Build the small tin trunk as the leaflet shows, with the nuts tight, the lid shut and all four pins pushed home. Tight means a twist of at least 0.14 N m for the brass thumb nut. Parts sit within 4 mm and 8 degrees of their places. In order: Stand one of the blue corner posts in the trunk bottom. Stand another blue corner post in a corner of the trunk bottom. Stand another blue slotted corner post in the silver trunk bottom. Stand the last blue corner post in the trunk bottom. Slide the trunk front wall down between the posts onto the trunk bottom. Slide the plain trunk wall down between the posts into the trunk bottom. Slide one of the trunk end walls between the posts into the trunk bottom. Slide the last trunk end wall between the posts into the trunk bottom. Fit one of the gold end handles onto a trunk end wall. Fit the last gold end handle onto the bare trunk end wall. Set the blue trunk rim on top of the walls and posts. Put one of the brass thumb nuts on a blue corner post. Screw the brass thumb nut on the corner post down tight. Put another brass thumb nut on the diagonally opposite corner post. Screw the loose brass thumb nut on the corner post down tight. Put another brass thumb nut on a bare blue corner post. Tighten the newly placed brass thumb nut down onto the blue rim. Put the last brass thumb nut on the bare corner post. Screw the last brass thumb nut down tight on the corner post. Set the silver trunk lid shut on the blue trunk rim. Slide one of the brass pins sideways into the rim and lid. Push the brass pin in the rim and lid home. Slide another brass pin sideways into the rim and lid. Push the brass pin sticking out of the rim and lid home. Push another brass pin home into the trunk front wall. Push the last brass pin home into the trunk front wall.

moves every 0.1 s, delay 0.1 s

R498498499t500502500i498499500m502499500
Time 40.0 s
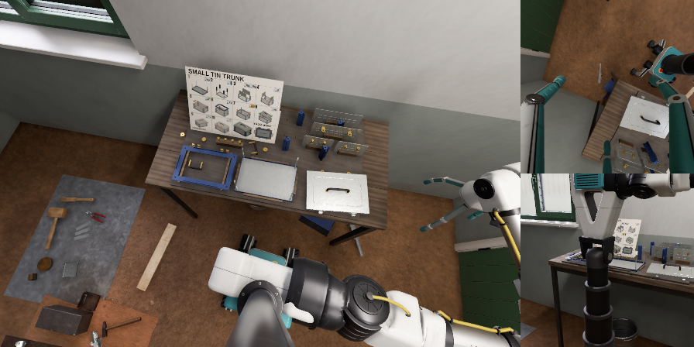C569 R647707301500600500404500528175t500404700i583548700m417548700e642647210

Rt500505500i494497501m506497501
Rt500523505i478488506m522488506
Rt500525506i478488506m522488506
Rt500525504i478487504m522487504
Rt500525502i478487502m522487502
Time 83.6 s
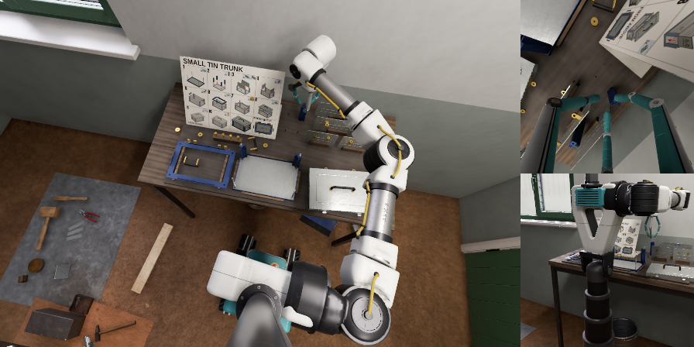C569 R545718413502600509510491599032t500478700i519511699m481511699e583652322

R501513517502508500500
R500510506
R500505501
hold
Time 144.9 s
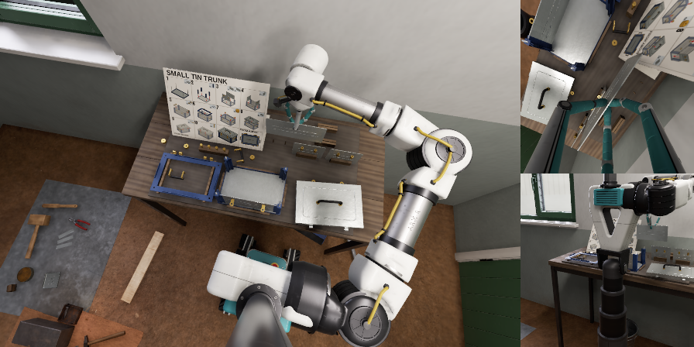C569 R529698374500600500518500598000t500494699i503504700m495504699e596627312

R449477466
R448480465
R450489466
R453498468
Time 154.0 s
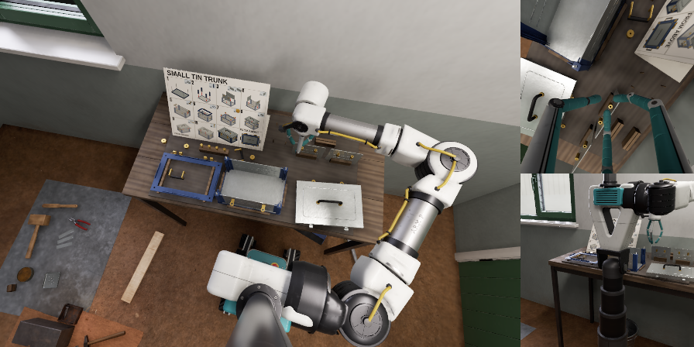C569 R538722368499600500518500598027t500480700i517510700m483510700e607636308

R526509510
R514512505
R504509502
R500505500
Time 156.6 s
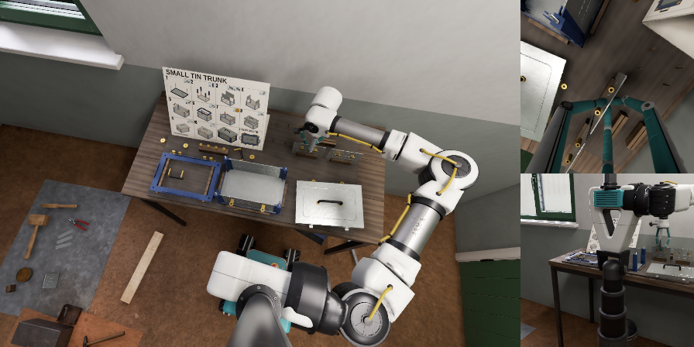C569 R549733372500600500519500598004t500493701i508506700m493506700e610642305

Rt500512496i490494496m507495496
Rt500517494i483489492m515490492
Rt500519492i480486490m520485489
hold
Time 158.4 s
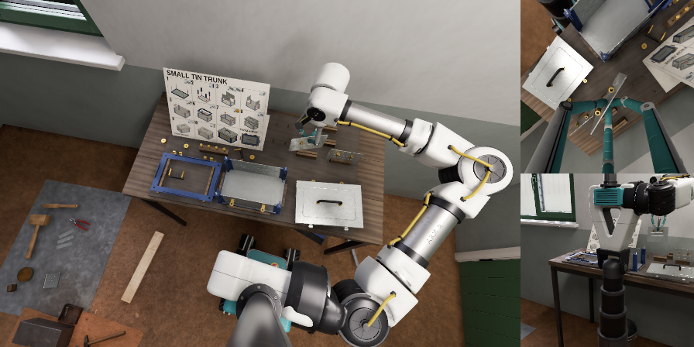C569 R542698361500600501484499599000t500495699i505505699m496505699e612625301

R486480480500478500500
R486482480500478500500
R487483480500478500500
R486484480499478500500e500493497
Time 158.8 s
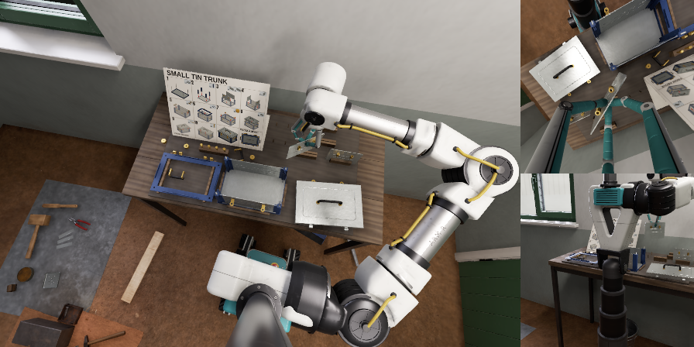C569 R538691354500600501458499591000t500495699i505505699m496505699e612622300

R486485481499478500500
R486486481499478500500
R486487481500479500500
R486488480500478500500
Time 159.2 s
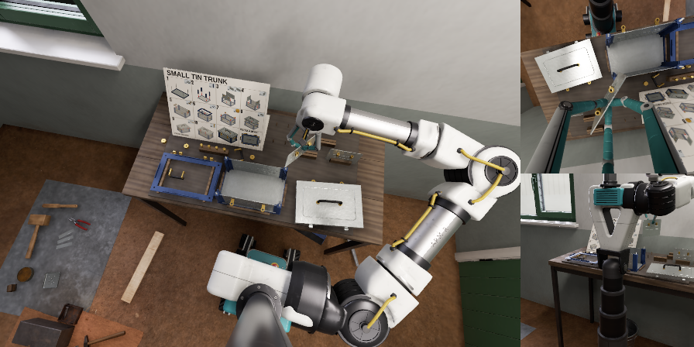C569 R533686348500600500436500577000t500495699i505505699m496505699e611620299

R486489479500478500500
R485491478500478500500
R485494478500479499500t499519492m516484491
R484498477500479499500
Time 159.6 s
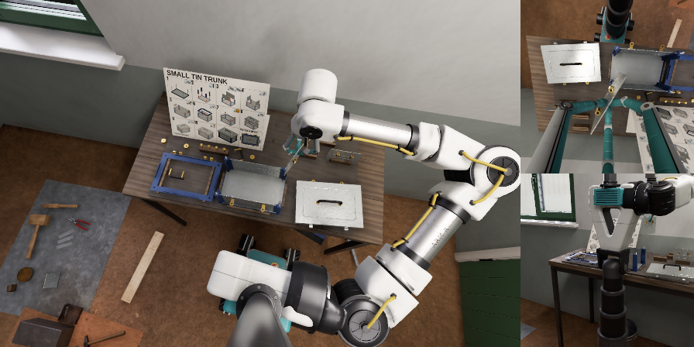C569 R529683341500600501418499557000t500495699i505505699m496505699e610619299

R484502477499480500500e498500502
R484508478499482500500
R486516480500484500500i481487490m519487490
R487529482500486500500
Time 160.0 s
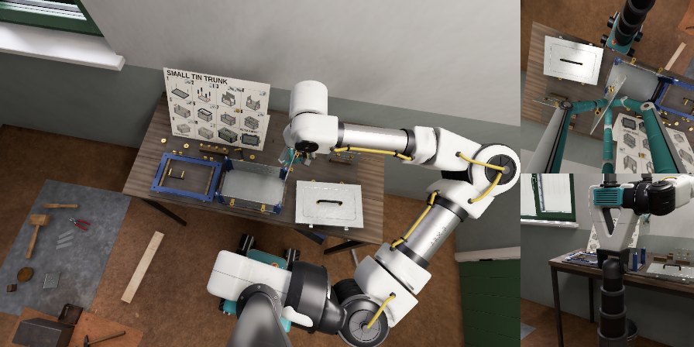C569 R524684333500600500406500535000t500495699i505505699m496505699e609619301

R489539485500488500500
R492543489500492500500
R495540494500494500500
R497531497
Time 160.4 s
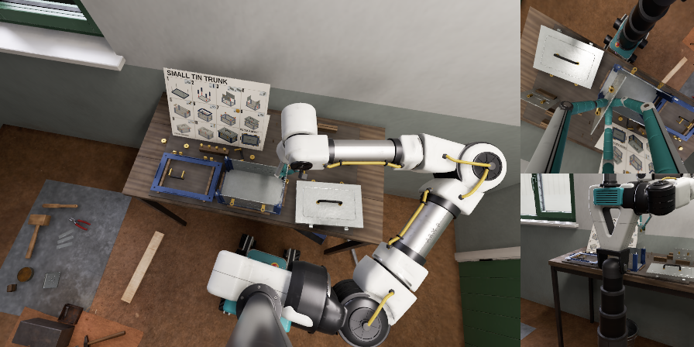C569 R521696328500600501402500521000t500496699i504505699m496505699e608625304

R498523498
R499512499
R499505499
hold
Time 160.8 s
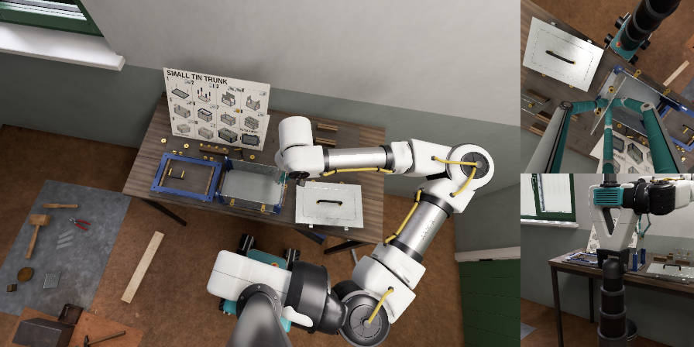C569 R520705327500600500402500518000t500496699i505505699m496505699e609631305

hold
hold
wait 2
R498501499500501498500
R498504500499501497500
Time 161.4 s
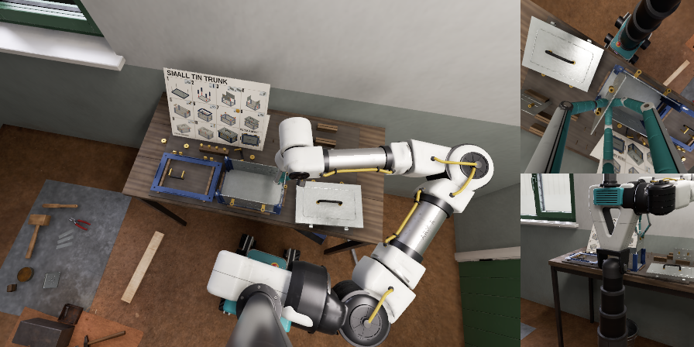C569 R520706327500600501402500518000t500496699i504505699m496505699e609631305

Rt500518493m518486491
R498502500499501499500
hold
R499499499
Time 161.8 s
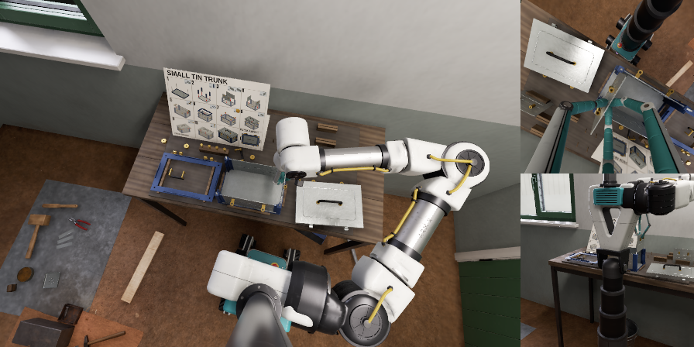C569 R520707327502600500402502519000t500496699i504505699m496505699e607631306

hold
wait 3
R499500499501500499500
hold
R499501499
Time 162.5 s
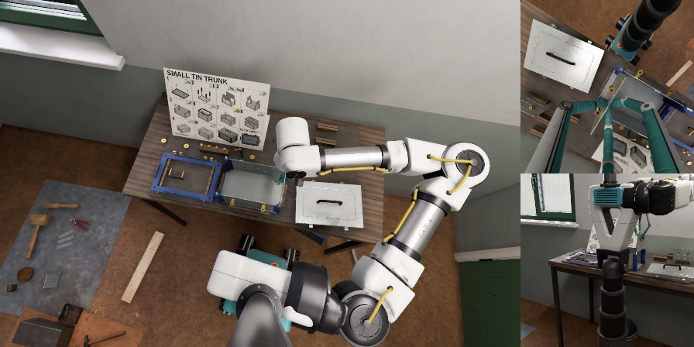C569 R520707327502600500402502520000t500496699i504505699m496505699e607631307

R498501499
hold
R498502499
R499502499
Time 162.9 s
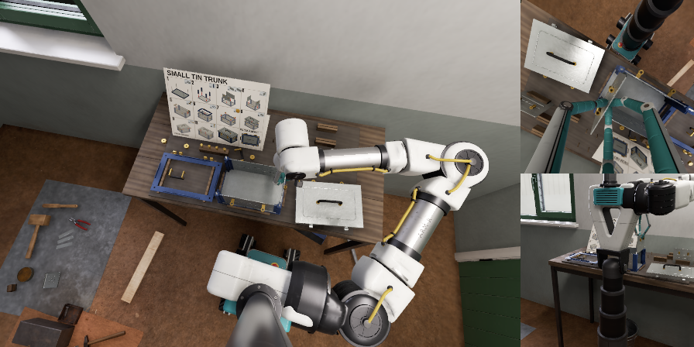C569 R520708327503600500402503520000t500496699i504505699m496505699e607632307

R499504499
R499504500
R498505500m518485490
R498506500
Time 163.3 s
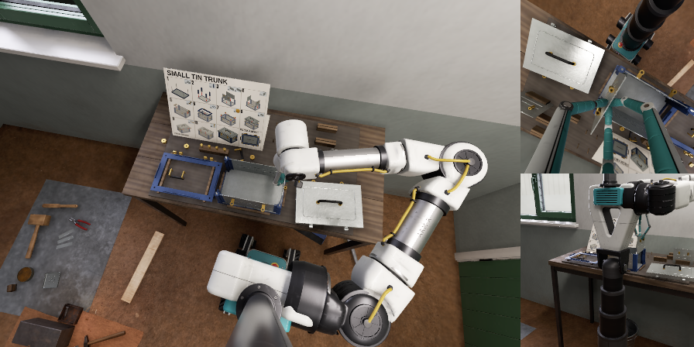C569 R521709327503600500402503520000t500496699i504505699m496505699e607633307

R498506499
hold
hold
R499499499
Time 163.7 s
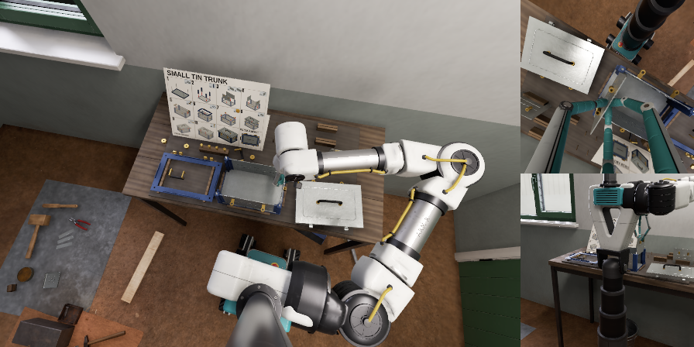C569 R520711327503600500402503520000t500495699i504505699m496505699e607634307

hold
hold
R499509499500499500500e502504499
R498520499e501510501
R498534499
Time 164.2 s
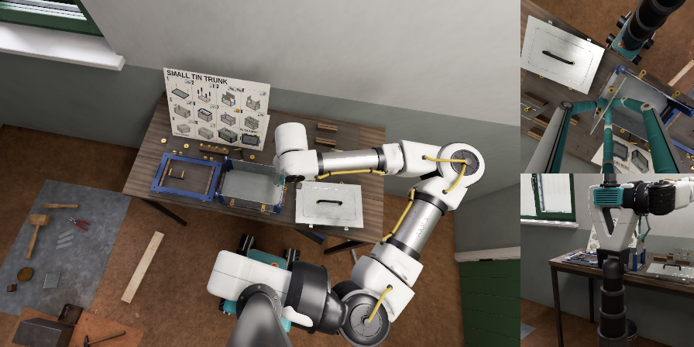C569 R521713327503600500402503519000t500495699i504505699m496505699e607634307

R498541500
R499543499
R499539499
R499530499500500500500
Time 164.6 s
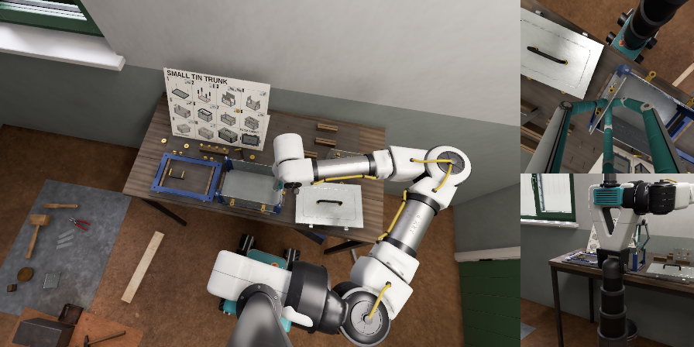C569 R520727327503600500402503519000t500495699i504505699m496505699e607642309

R498520499
R499510500
R499504499
hold
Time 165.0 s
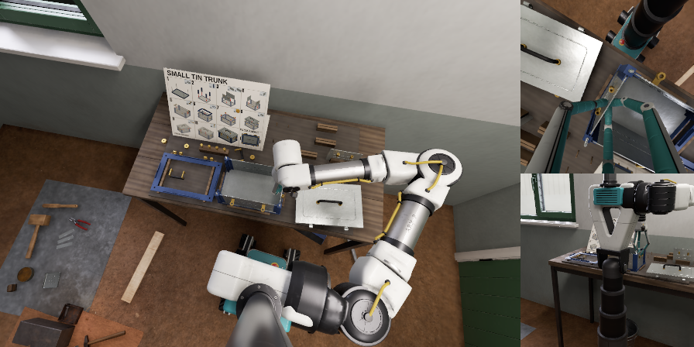C569 R520734327503600499402503519000t500495699i504505699m496505699e607648309

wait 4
Rt500509497i491493496m509492496
Rt500501500i500500501m500500501
Rt500499500i501500500m499500500
Rt500499499i501501499m499501499
Rt500498499i502500499m498500499
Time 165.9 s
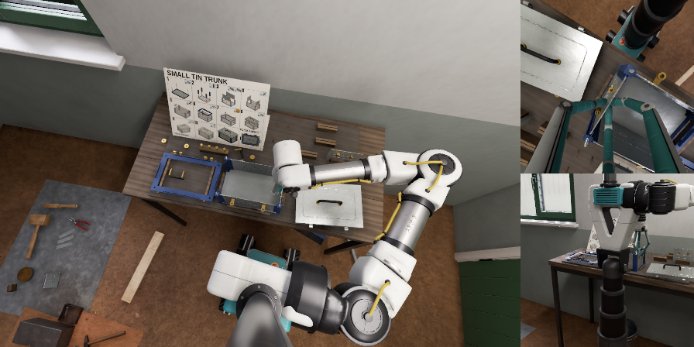C569 R520734327503600500402503519003t500493700i506506700m495506700e607648309

Rt500498500i502501500m498501500
Rt500491500i508503500m492503500
Rt500488500i511505500m489504500
Rt500491500i508503500m491503500
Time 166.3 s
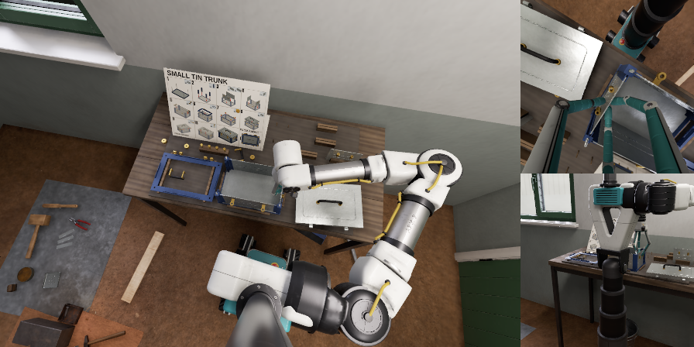C569 R520735327503600500402503519014t500487700i511508699m489508699e607648309

hold
hold
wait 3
R498489499t500501500
R499478500t500506498i494496498m506496498
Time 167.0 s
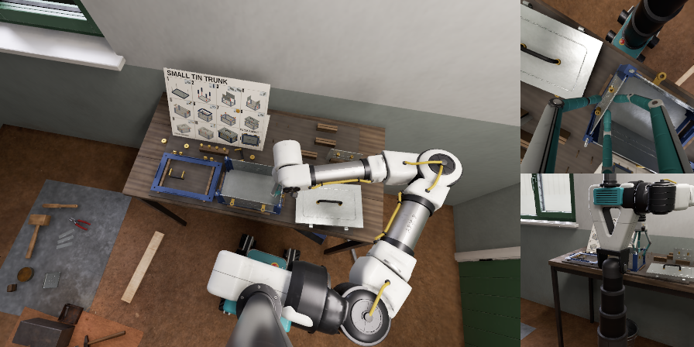C569 R520734327503600500402503519027t500480700i517510699m483510699e607648309

R501466501500499500500t500502500i499499501m501499501
R505460502500497499500t500503499i497498499m503498499
R513460507500493500500t500508498i491494497m509494497
R524466513500488500500t500499501i500500501m500500501
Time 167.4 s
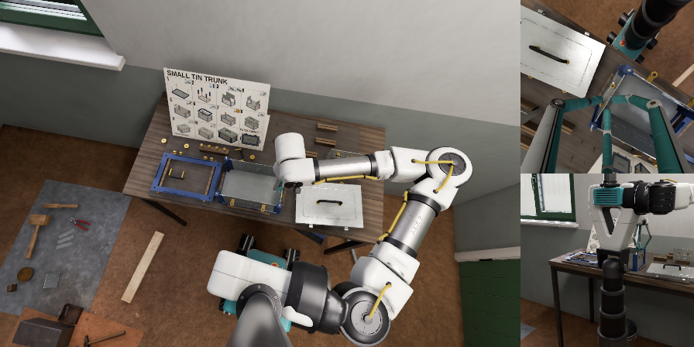C569 R522723328503600500401503517019t500485699i514508698m486508698e608643308

R537477520499480500500i503502502m497502502e527490475
R546487525499472500500e531497471
R549496527499466500500e529505472
R548503527499463500500e528511473
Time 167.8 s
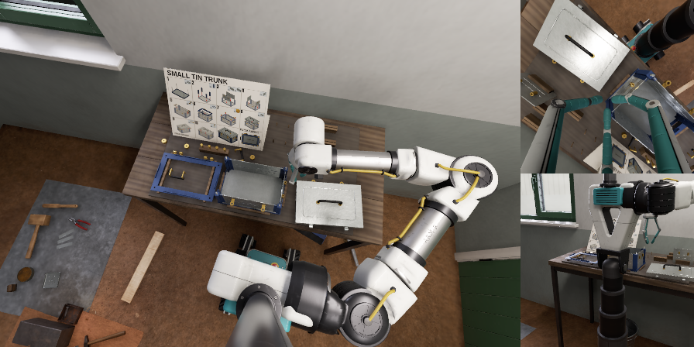C569 R535716335502600500400502491021t500483700i514508699m486508700e616638301

R546506526500462500500e523512476
R544508525500461500500e520511478
R543508524500461500500e518509479
R543507524500461500500
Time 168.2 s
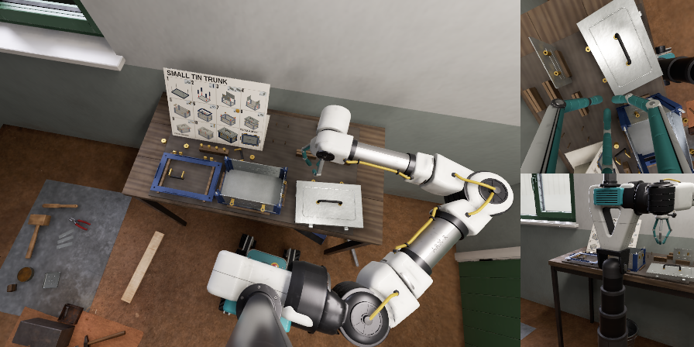C569 R551718345501600500414501448021t500483700i514509699m485509700e624641293

R545508525500461500500
R546509525501461500500
R548509526501463500500
R548508526501466500500
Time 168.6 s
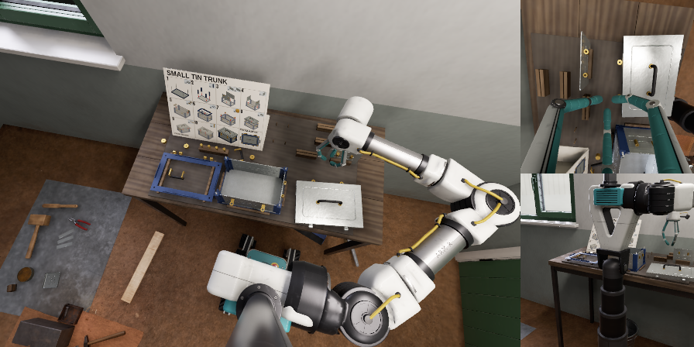C569 R567721354500600500447500415021t500483700i514509699m485509700e628644287

R544507524500472500500
R538507521501479500500e504503494
R527506515501486499500
R518506510501492499500
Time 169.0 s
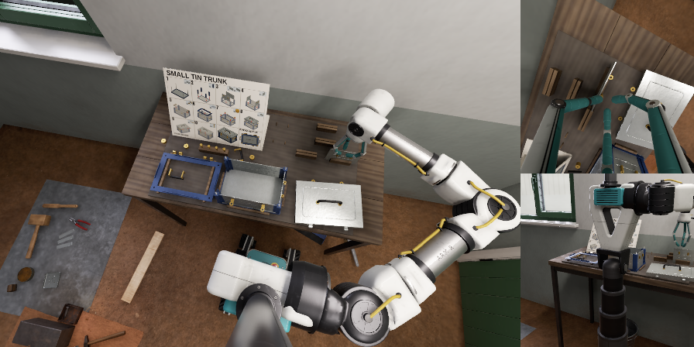C569 R582724362499600500476500403021t500483700i514509699m485509700e630647284

R508503505
hold
hold
hold
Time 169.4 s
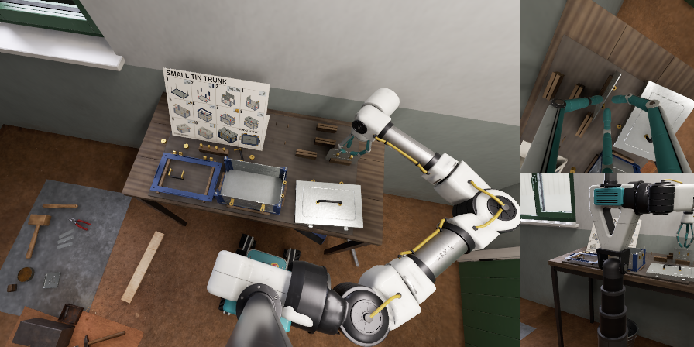C569 R586726364500600501481501402021t500483700i514509699m485509700e630647284

R498506499
R498513499
R497520499501500499500
R498521499
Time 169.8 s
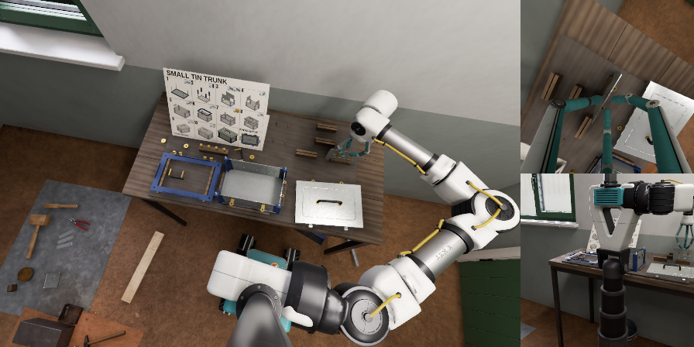C569 R586729364500600501481501402021t500483700i514509699m485509700e630648284

R498518499
R498513499
R499507499
hold
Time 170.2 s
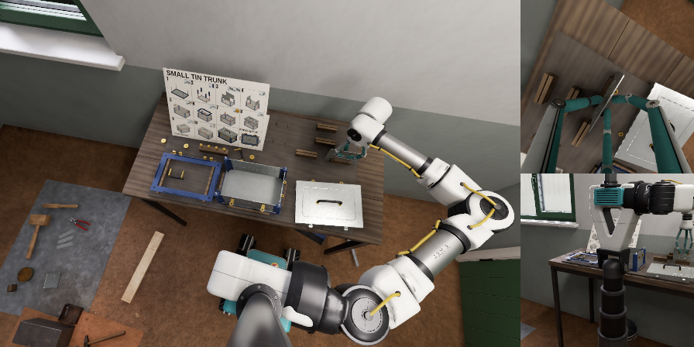C569 R585735364501600502481502402021t500483700i514509699m485509700e630652284

hold
hold
Rt500504500i498498500m502498500
Rt500506500i496497500m504497500
Rt500506500m504497500
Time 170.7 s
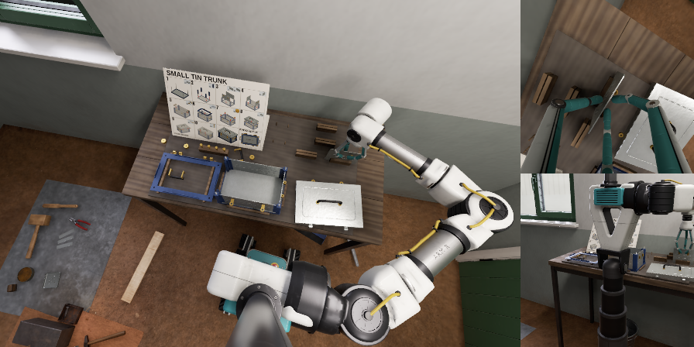C569 R585736364501600502481502402020t500484700i514508699m486508700e630652284

Rt500506500i496498500m505498500
Rt500506500i496498500m505498500
Rt500501499i496498500m505498500
Ri496498500m504497500
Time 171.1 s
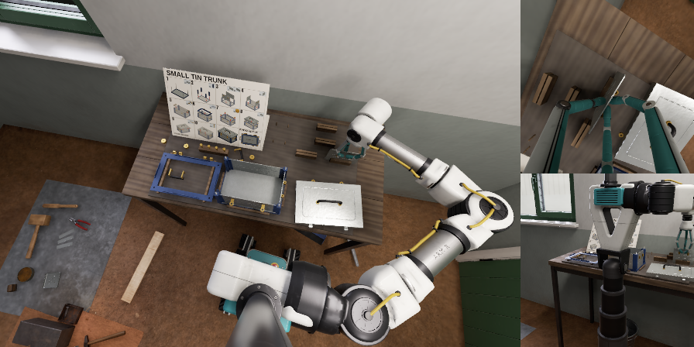C569 R585735364501600502481502402007t500491701i509505699m492505700e630652284

Rt500500499i496498500m504497500
Ri496497500
Rt500507498i493496497m508496497
Rt500513495i486492492m515492492
Rt500517493i480489489m521489489
hold
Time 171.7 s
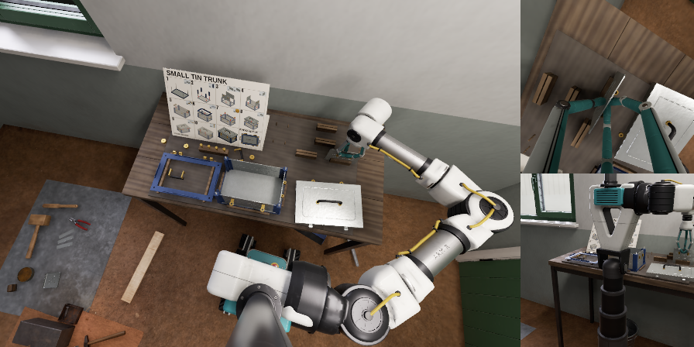C569 R585736364501600502481502402000t500491699i504502699m496502699e630652284

R498498499t500516494m520489490
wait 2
R499488499
R498477499
R495463498
